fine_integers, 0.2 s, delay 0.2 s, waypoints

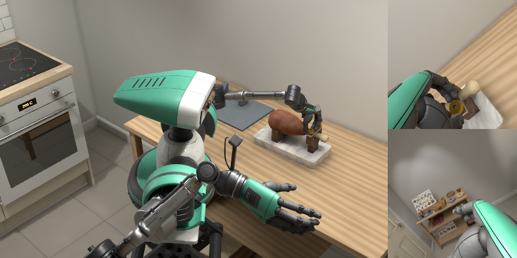R 347 -399 534, 88 28 -37, 34 -94 8, 96, tips 15 -12 123, 21 106 124, 4 106 125, -13 107 122, -28 104 102. L 485 444 156, 1 0 -100, -71 -70 0, 30, tips 16 -24 124, 24 -70 125, 6 -69 125, -10 -40 66, -21 -39 59. Base. Camera 213 -1267 1325, -10 82 -56, 100 7 -6
34658,-39888,53434,-24561,-4932,-16782,9600,1494,-1203,12306,2112,10565,12424,394,10633,12532,-1255,10669,12162,-2814,10437,10222,48458,44373,15616,-28980,12091,-96,3019,1556,-2417,12392,2375,-6959,12520,639,-6913,12543,-969,-4041,6625,-2105,-3945,5941,0,0,0

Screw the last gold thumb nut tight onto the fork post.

34688,-39909,53420,-24563,-4923,-16791,9600,1492,-1200,12307,2112,10562,12425,393,10631,12533,-1256,10666,12164,-2814,10434,10224,48402,44357,15544,-28599,12971,-95,2999,1604,-2400,12397,2378,-6964,12518,544,-6984,12542,-972,-4043,6564,-2168,-3945,5942,-16,10,-1
